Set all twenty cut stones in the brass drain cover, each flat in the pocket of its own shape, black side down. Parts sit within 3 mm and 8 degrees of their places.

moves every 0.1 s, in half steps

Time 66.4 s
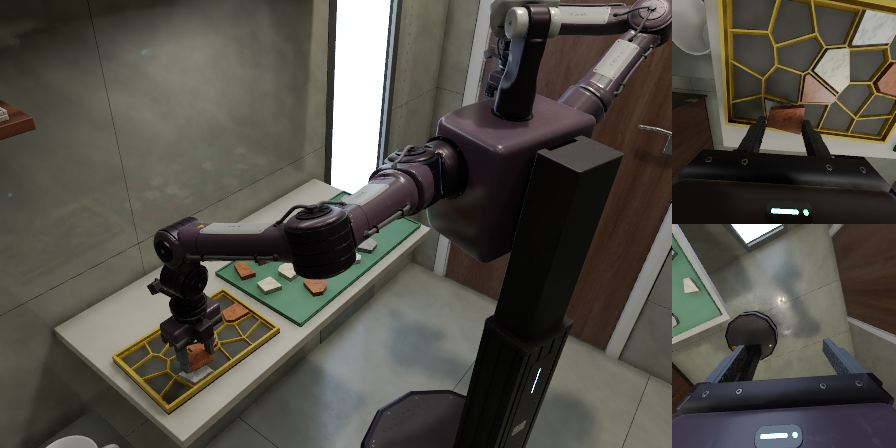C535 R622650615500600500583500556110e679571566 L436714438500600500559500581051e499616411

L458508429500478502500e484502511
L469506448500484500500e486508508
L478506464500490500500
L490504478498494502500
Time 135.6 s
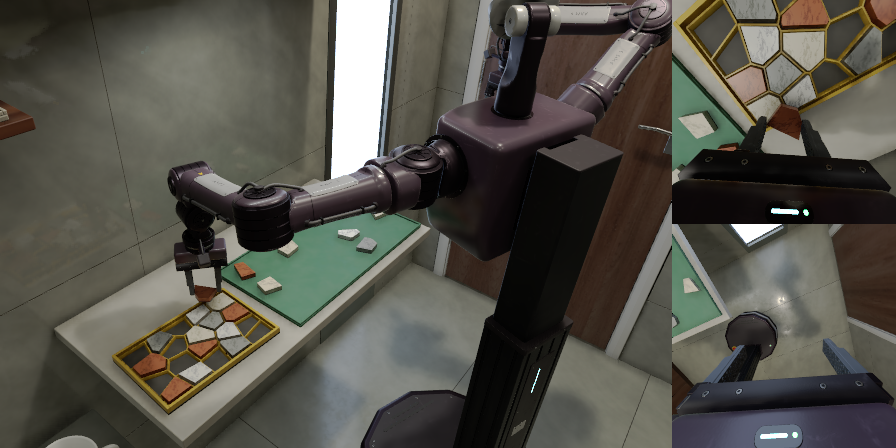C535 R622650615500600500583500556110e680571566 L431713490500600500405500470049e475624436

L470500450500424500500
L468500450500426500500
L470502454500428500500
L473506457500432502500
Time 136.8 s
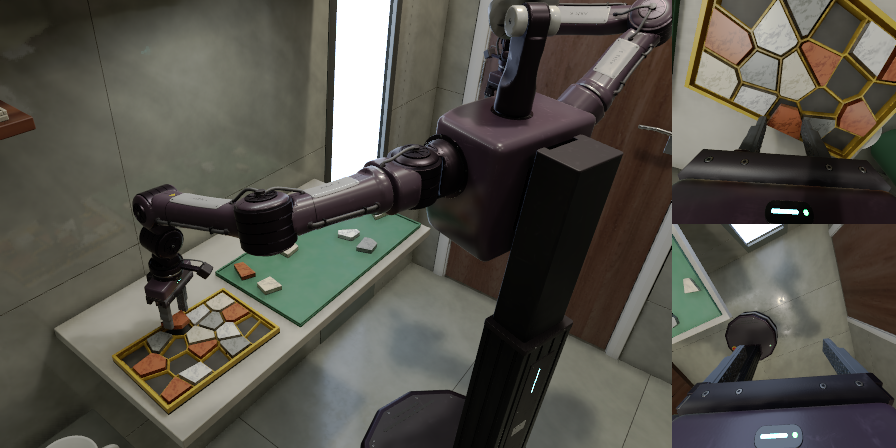C535 R622651615500600500583500556110e680571566 L419717472500600500470500405049e477624434

hold
hold
hold
L504496501
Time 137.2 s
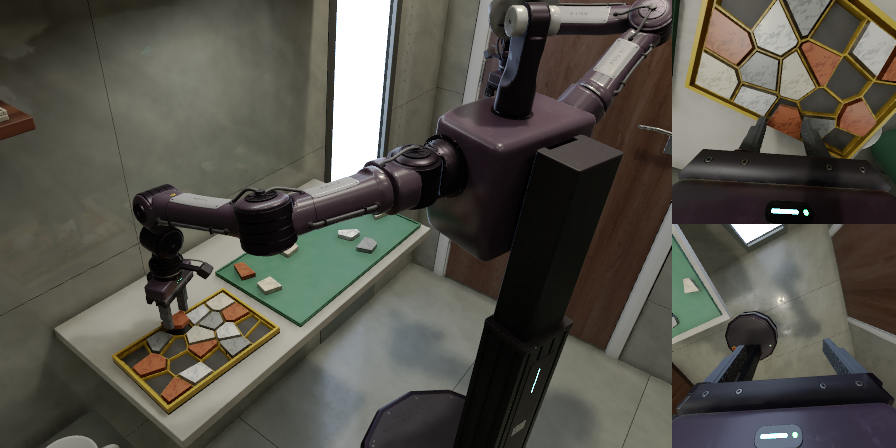C535 R622650615500600500583500556110e680571566 L419717473500600500470500405049e477624434

L506496501
L504496501500498502500
hold
L502498500500500500500
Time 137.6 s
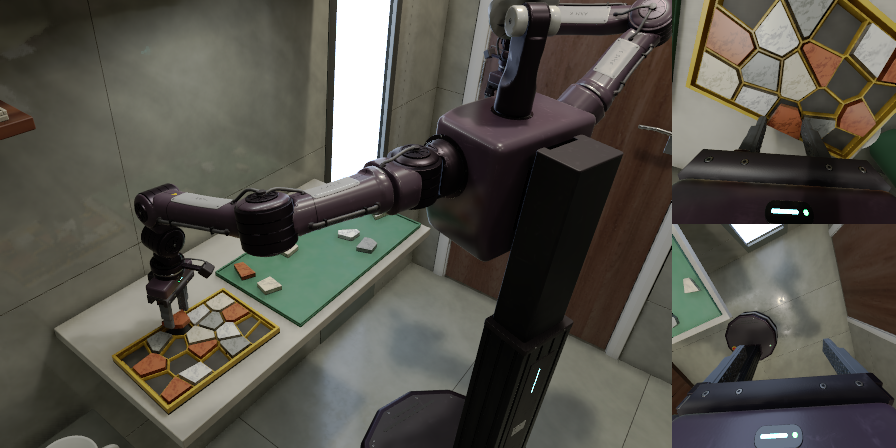C535 R622650615500600500583500556110e680571566 L419716473500600500470500404049e477624433

L502500500
L504508499
L504514499
L502514498
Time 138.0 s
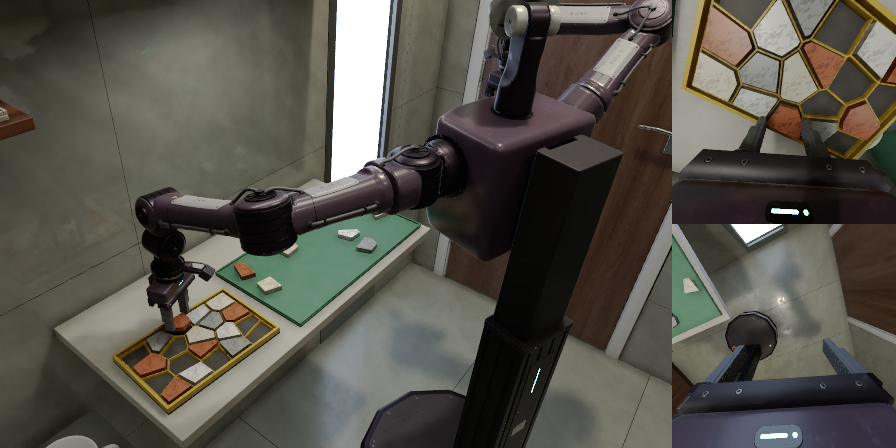C535 R622650615500600500583500556110e680571566 L419719473500600500470500405049e477624434

L502512500
L502508500
L502502500500500500510
L502498500500500500509
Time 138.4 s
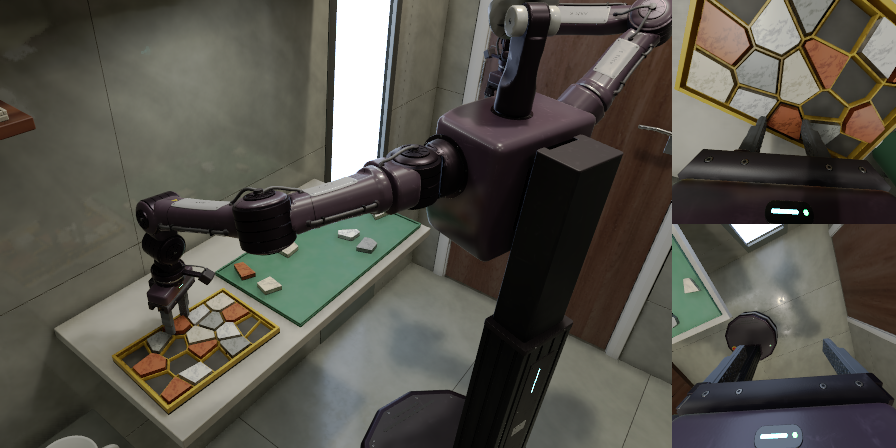C535 R622650615500600500583500556110e680571566 L419721473500600500470500405049e476624435

hold
hold
hold
hold
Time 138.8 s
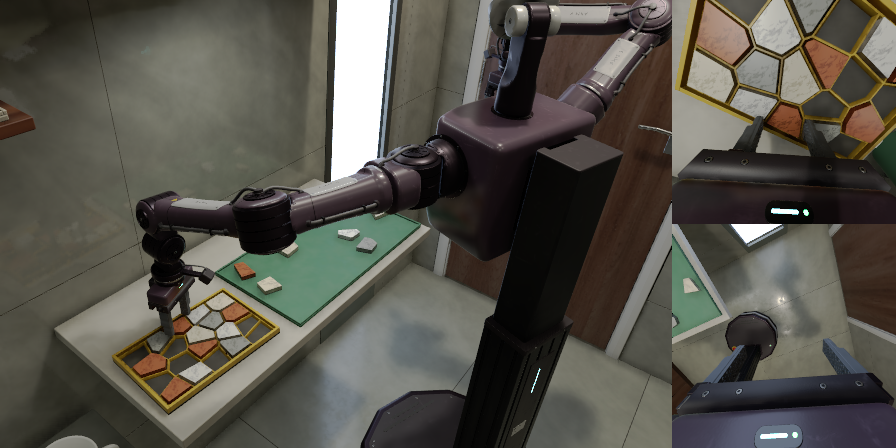C535 R622650615500600500583500556110e680571566 L419721473500600500470500405058e476624435

hold
hold
L504484499
L504472501500500500505
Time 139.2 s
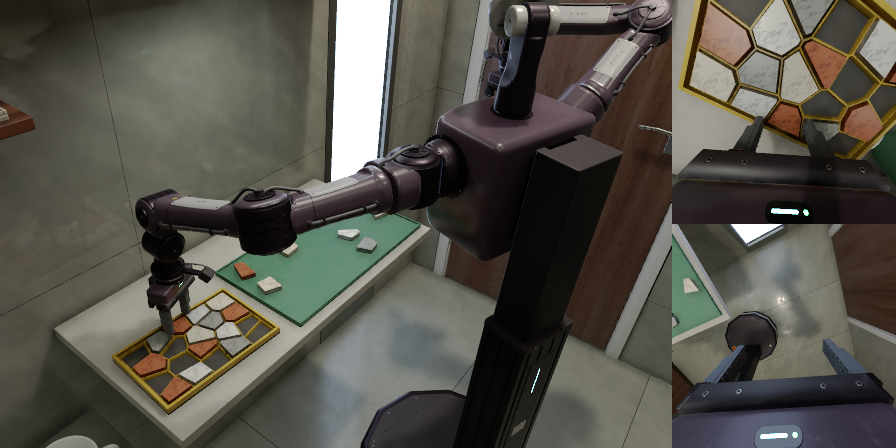C535 R622651615500600500583500556110e680571566 L419719473500600500470500405058e476624435

L510472510500502500500
L520480522500504500500
L533486541500510500500
L545490557500514500500
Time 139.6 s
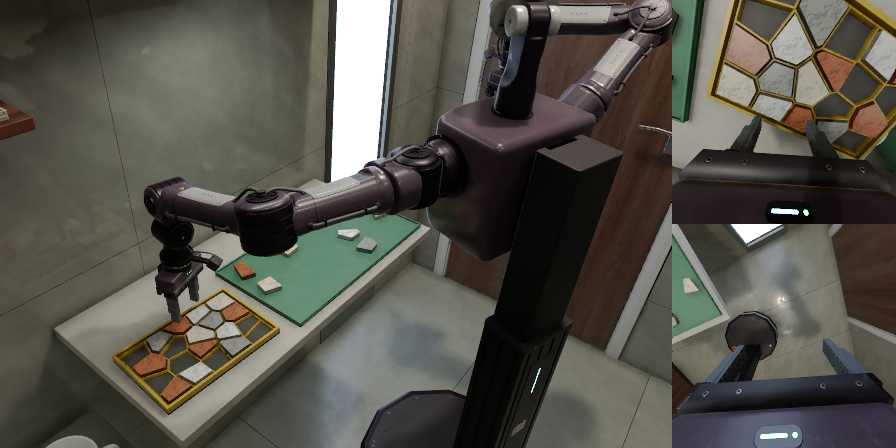C535 R622650615500600500583500556110e680571566 L424715480500600500465500406063e477624434

L556492575500518500500
L565494589500520500500
L574496597500522500500
L578498599500524500500
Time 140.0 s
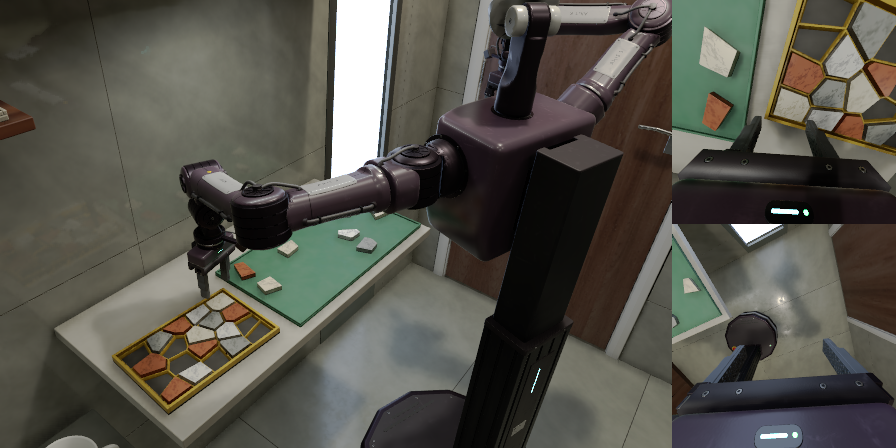C535 R622651615500600500583500556110e680571566 L439714499500600500451500413063e474624438

L577498601500524500500
L577498603500524500500e472500564
L577498603502524500500e470496574
L577500603502524498500
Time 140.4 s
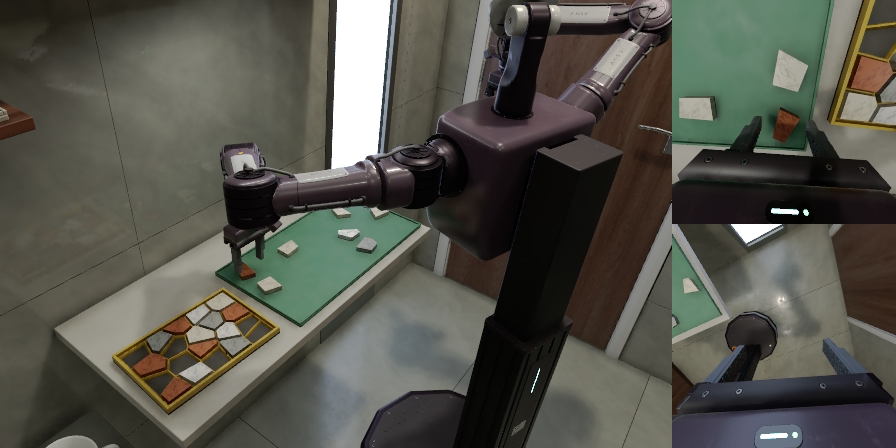C535 R622651615500600500583500556110e680571566 L455715522500600500436500423063e469624451

L574502597500524498500
L569504590500522500500
L559506578500518500500
L549508566500516500500
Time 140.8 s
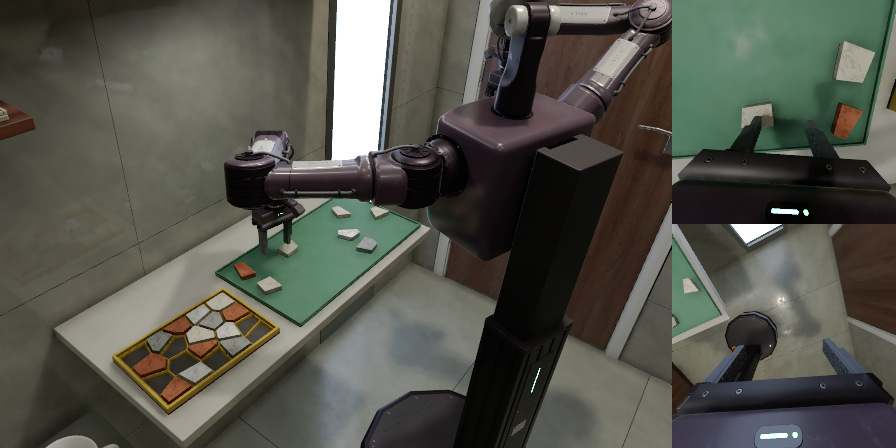C535 R622651615500600500583500556110e680571566 L469716541500600499424499435063e466625470

L538508549502512500500
L527506531502508500500
L515502517
L507500507500502500500
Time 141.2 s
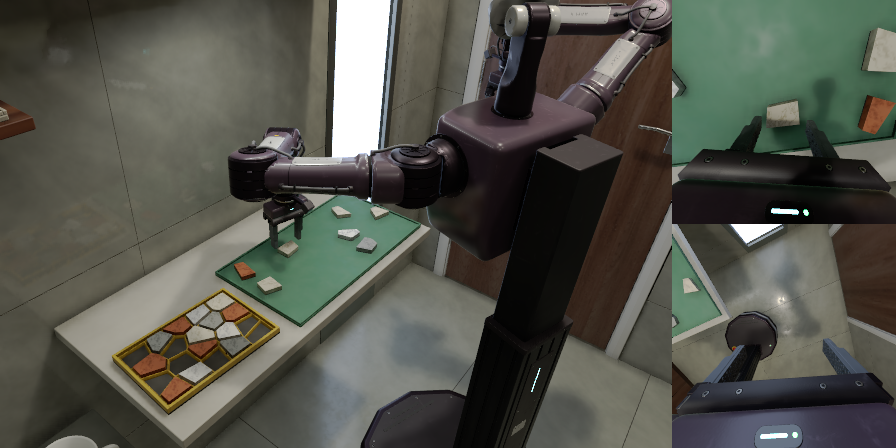C535 R623651615500600500583500556110e680571566 L474717548500600500421500439063e466627478

L504500503
hold
hold
hold
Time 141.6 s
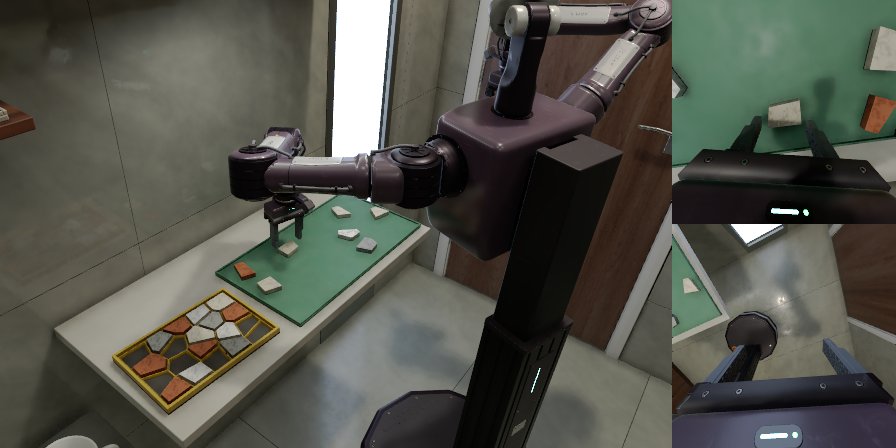C535 R622651615500600500583500556110e680571566 L475717548500600499421500439063e466627479

hold
hold
L499498496
hold
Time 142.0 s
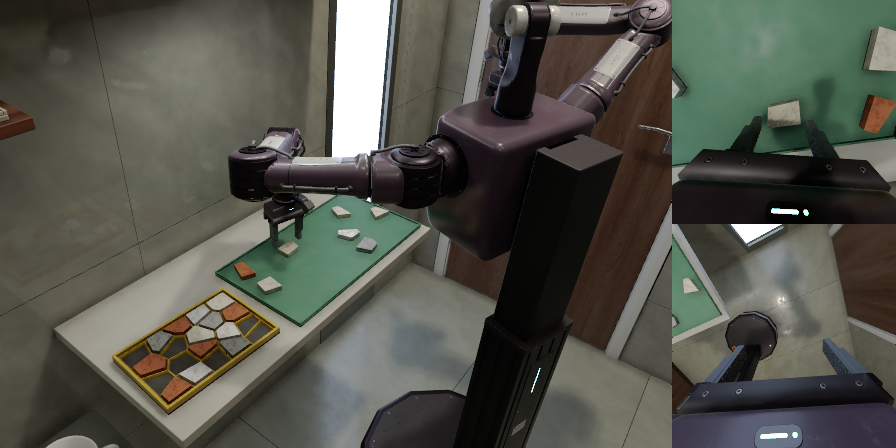C535 R622651615500600500583500556110e680571566 L474717548500600500421500439063e466627479

hold
hold
L500510498e501500506
L500520498502502500500e501502508
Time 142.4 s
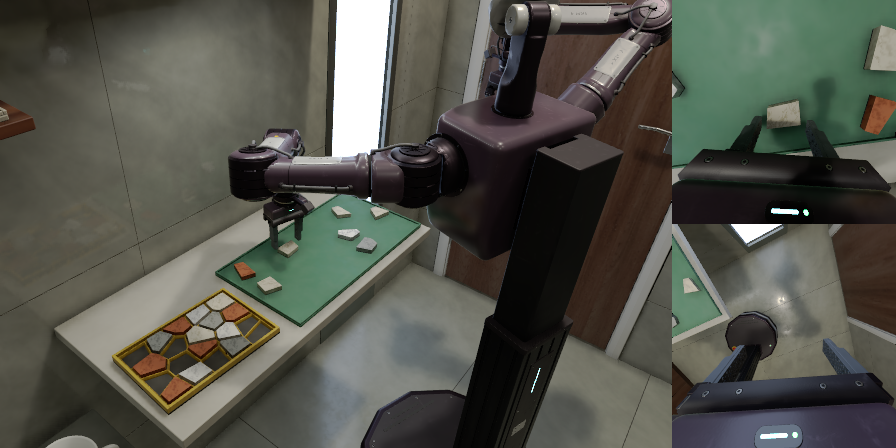C535 R622650615500600500583500556110e680571566 L474719548500600500421500439063e466627479

L500520498
L500510498
hold
L501500496
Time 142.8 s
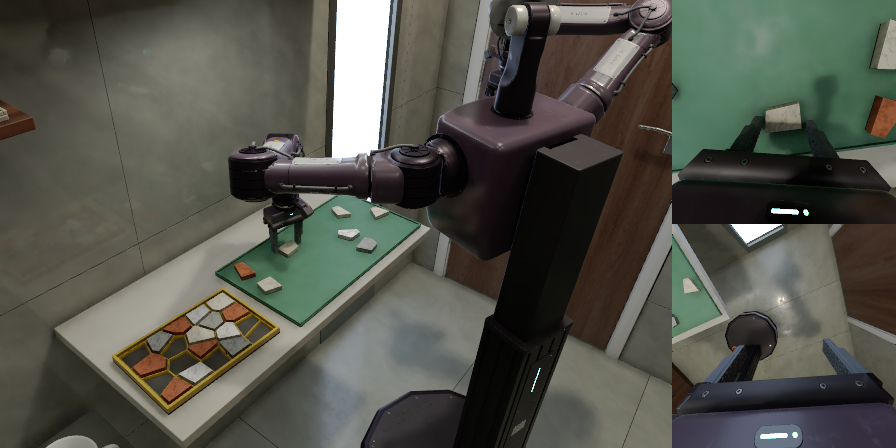C535 R622651615500600500583500556110e680571566 L474721548500600500420500440063e466627479

L500500498500500500480
L500500498
hold
hold
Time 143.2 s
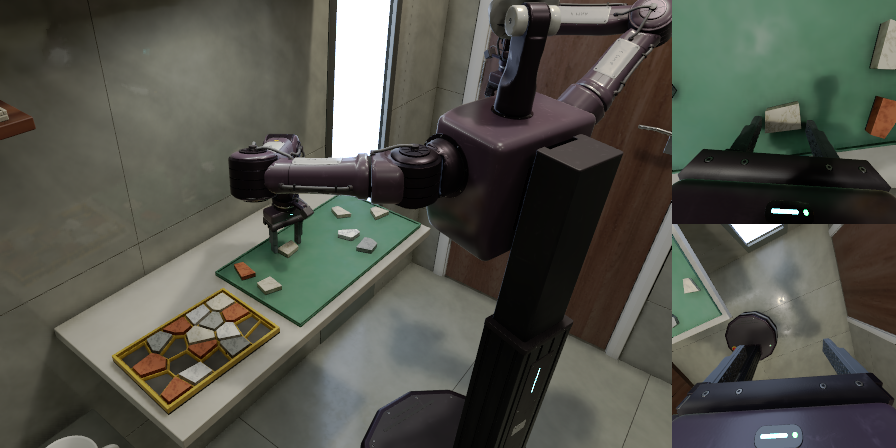C535 R622651615500600500583500556110e680571566 L474721548500600500420500440063e466627479

hold
hold
hold
hold
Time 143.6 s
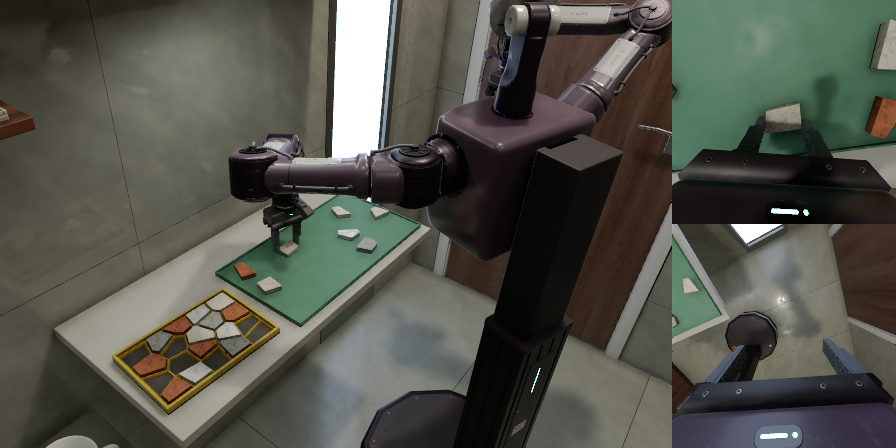C535 R622651615500600500583500556110e680571566 L474721548500600500420500440052e466627479

hold
hold
L500486498
L501472496
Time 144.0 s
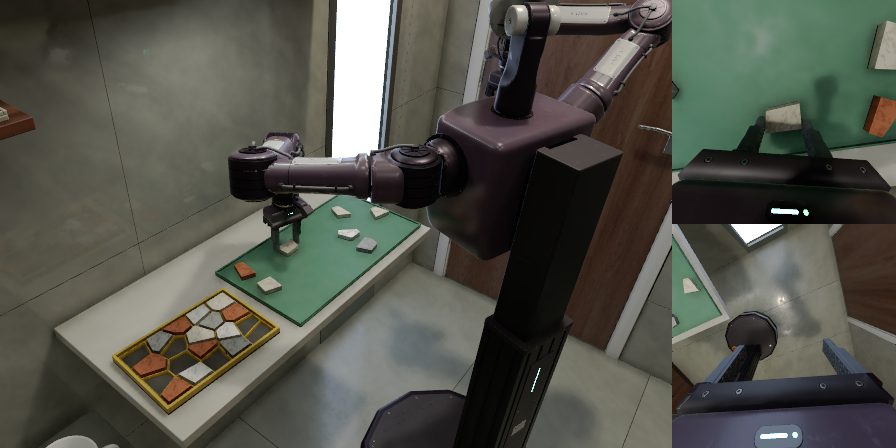C535 R622651615500600500583500556110e680571566 L474719548500600500420500440052e466627479

L494468489e497478493
L484470477e497472481
L471476458e499482461
L458484442e504492446
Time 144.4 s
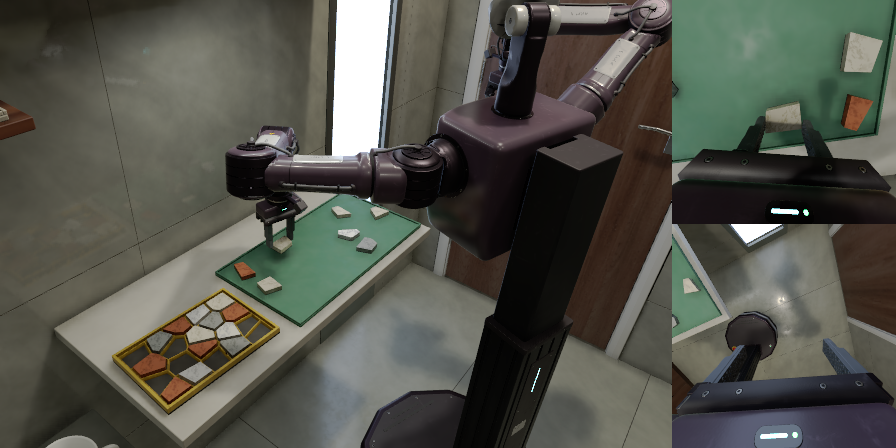C535 R623651616500600500583500556110e680571566 L469714541500600500420500440052e466623473

L445492423e506496430
L435494411
L428496404
L425496399498502500500
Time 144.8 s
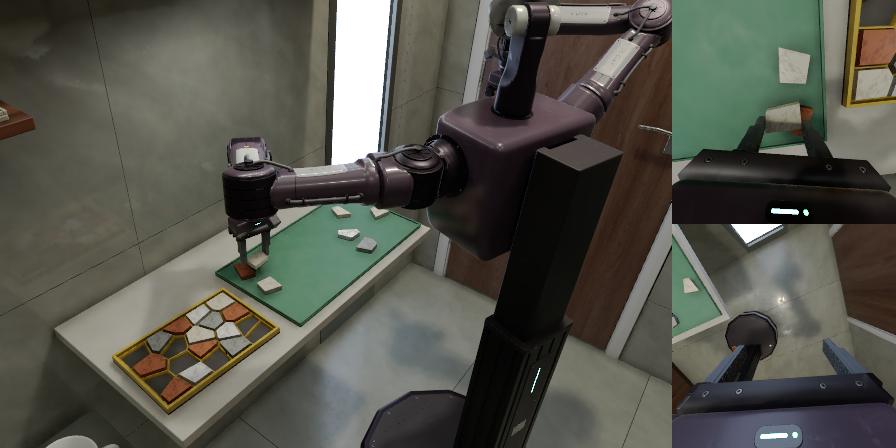C535 R622651615500600500583500556110e680571566 L454713522500600500420500440052e468622455

L425498397
L425500397500500500500
L425500397
L425498399
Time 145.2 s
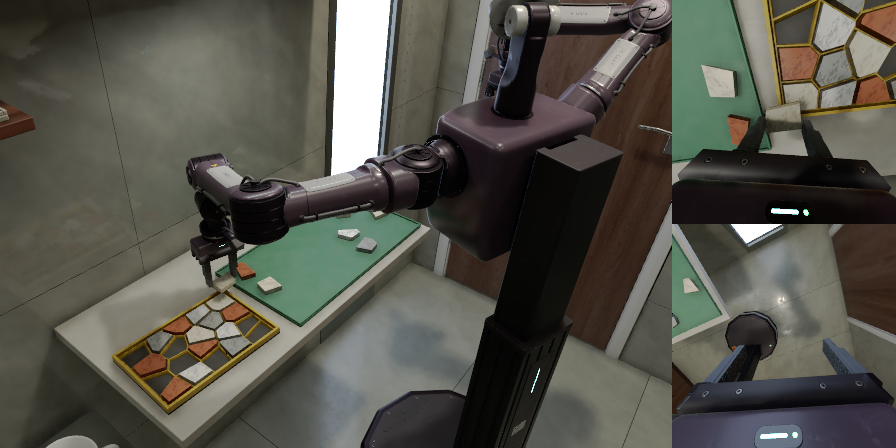C535 R622651615500600500583500556110e680571566 L437713499501600500420501440052e473624440

L427496399
L427498399500502502500
L425500399
L425500399
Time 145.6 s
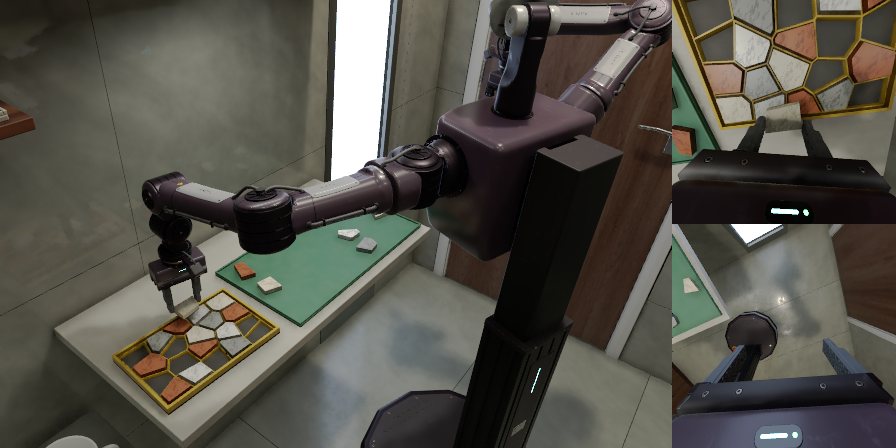C535 R622650615500600500583500556110e680571566 L422713480500600501419501441052e476624435

L428502404
L433506409
L443506423
L453506435
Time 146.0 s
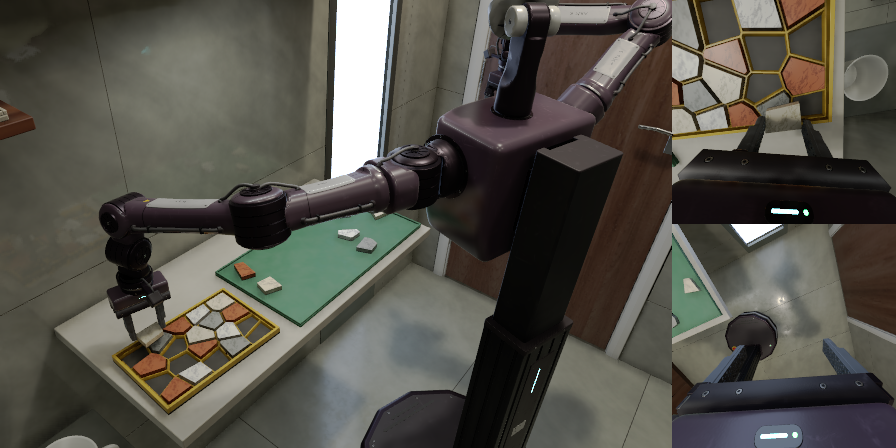C535 R622650615500600500583500557110e680571566 L405715458500600501419501441052e474624439

L466506453e479500539
L475506467e486500534
L487502479
L496498489500502500500
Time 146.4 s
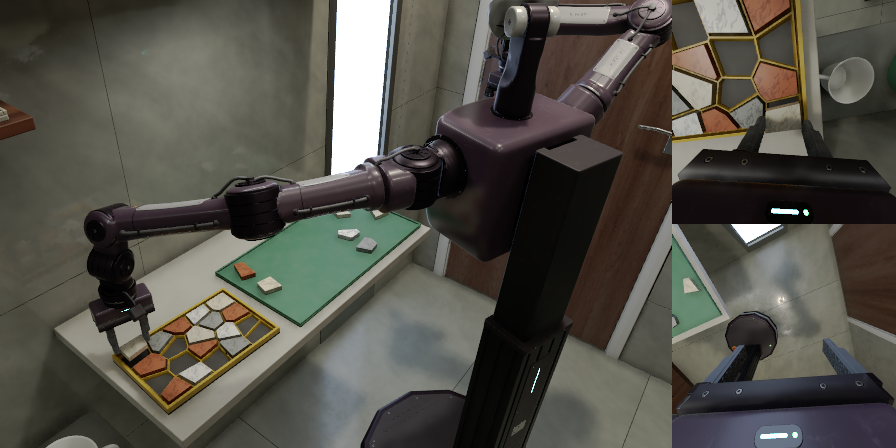C535 R622651615500600500583500557110e680571566 L400716452500600500419500441052e471625445

L501498496
hold
hold
hold
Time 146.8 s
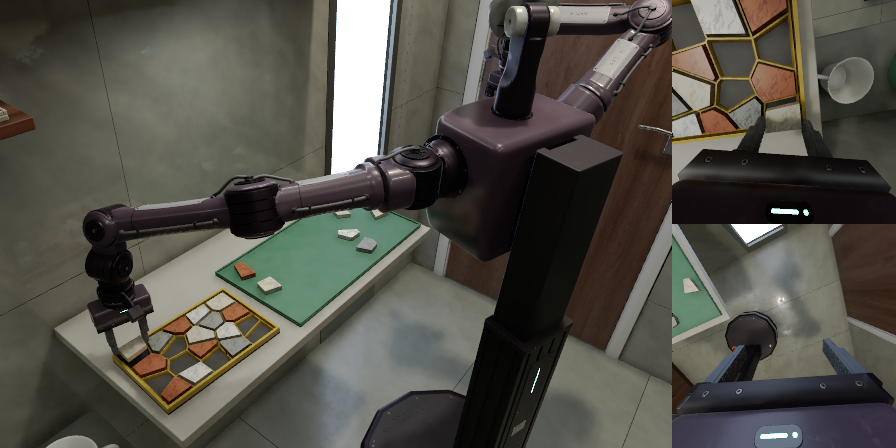C535 R622650615500600500583500556110e680571566 L400717452500600500419500442052e471625446

hold
hold
L508496501
hold
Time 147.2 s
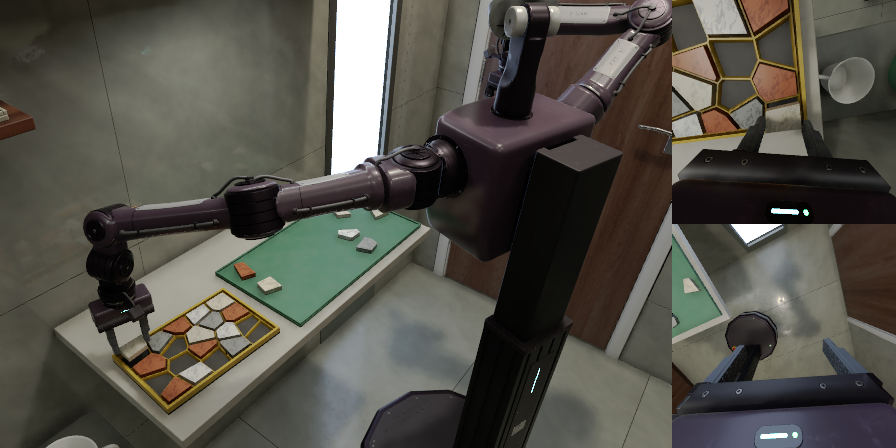C535 R622650615500600500583500556110e680571566 L400717452500600500419501442052e471625446

hold
hold
L504506501
L504516501
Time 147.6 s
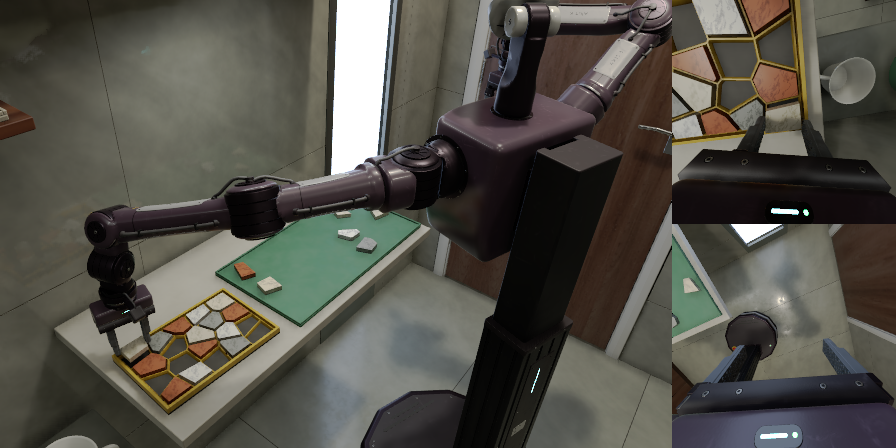C535 R622651615500600500583500556110e680571566 L401718452500600500419501442052e471625446

L502516500
L502512500
L502506498
L502502498500500502510
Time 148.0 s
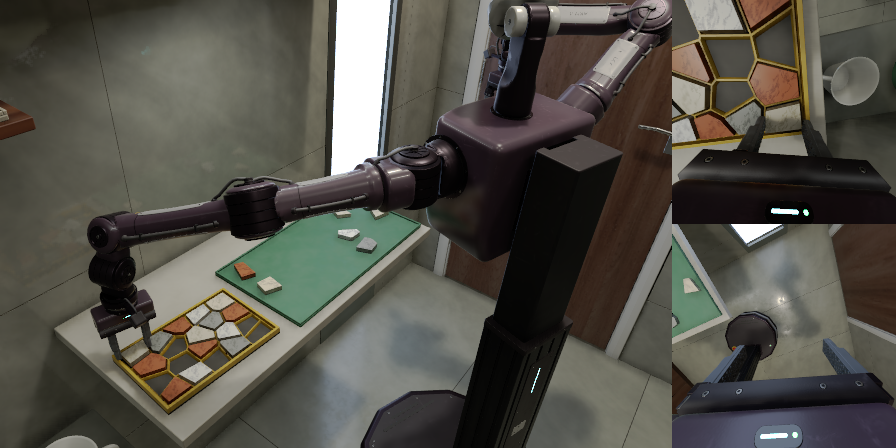C535 R622650615500600500583500556110e680571566 L400721452500600500419500442052e471626447

L504498501500500502509
hold
hold
L502498498
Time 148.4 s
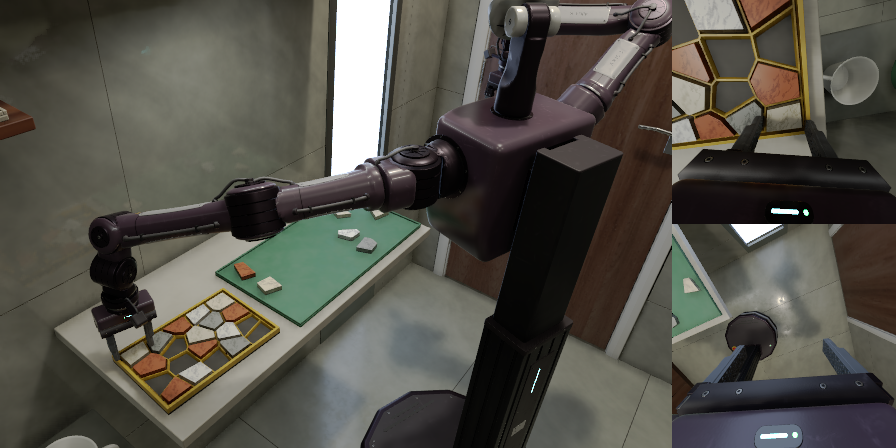C535 R622651615500600500583500556110e680571566 L401721452500600500419500442061e471626446

hold
hold
hold
hold
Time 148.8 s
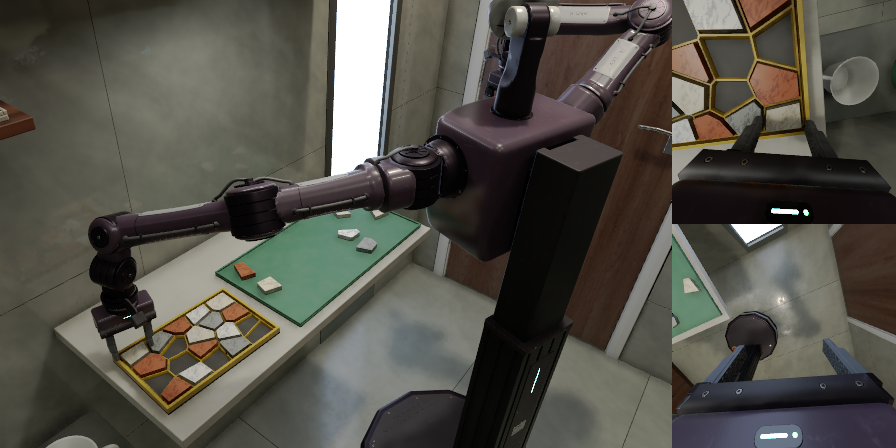C535 R622650615500600500583500556110e680571566 L400721452500600500419500442061e471626446

hold
L504484501
L504472501500500500505
L510472510500506500500
